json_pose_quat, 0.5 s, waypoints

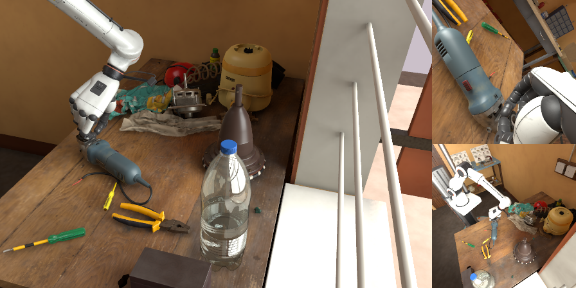R 510 76 825, -26 15 -96, -54 -84 2, 0, tips 24 55 155, 26 77 157, 9 62 94, -14 58 84, -30 58 75. Base. Camera 711 -999 1511, 14 81 -56, 99 -15 3
{"arm": {"position": [0.510, 0.076, 0.825], "rotation": [0.035, -0.948, 0.282, 0.145], "gripper": 0.000, "thumb": [0.024, 0.055, 0.155], "index": [0.026, 0.077, 0.157], "middle": [0.009, 0.062, 0.094], "ring": [-0.014, 0.058, 0.084], "little": [-0.030, 0.058, 0.075]}, "base": [0.000, 0.000, 0.000]}

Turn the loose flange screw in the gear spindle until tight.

{"arm": {"position": [0.512, 0.073, 0.825], "rotation": [-0.015, -0.986, -0.073, 0.150], "index": [0.025, 0.081, 0.157], "middle": [0.009, 0.062, 0.098], "ring": [-0.014, 0.056, 0.089], "little": [-0.031, 0.057, 0.079]}, "base": [-0.001, -0.001, 0.000]}
